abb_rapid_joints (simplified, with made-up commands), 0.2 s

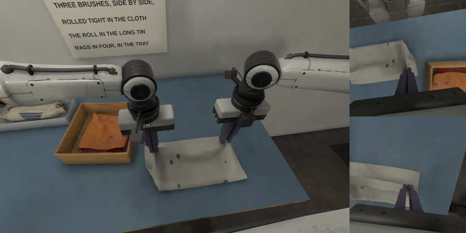R joints 87 57 -95 120 86 -83 65, 388 -226 78, 0 3 -100, -4 -100 -3, 10. L joints 92 16 -99 102 90 -81 -96, 396 10 79, 0 -1 -100, 4 100 -1, 2. Torso joints 375. Base. Head -10 50. Camera 146 -13 519, 63 -11 -76, -18 -98 0
T_ROB_R: MoveAbsJ [87.2,57.3,-95.2,119.8,85.7,-82.5,65.3], v10, fine, tool0;
T_ROB_R: g_MoveTo 10.2;
T_ROB_L: MoveAbsJ [91.7,15.6,-99.3,101.6,89.7,-80.7,-96.3], v10, fine, tool0;
T_ROB_L: g_MoveTo 2.4;
Set_torso [374.7];
Set_base [0.0,0.0,0.0];
Set_head [-10.1,49.9];

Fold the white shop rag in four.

T_ROB_R: MoveAbsJ [85.3,56.5,-95.8,117.7,83.5,-80.4,64.1], v100, fine, tool0;
T_ROB_R: g_MoveTo 7.7;
T_ROB_L: MoveAbsJ [90.0,15.5,-100.3,99.8,87.5,-79.0,-97.7], v100, fine, tool0;
T_ROB_L: g_MoveTo 3.7;
Set_head [-10.2,49.9];
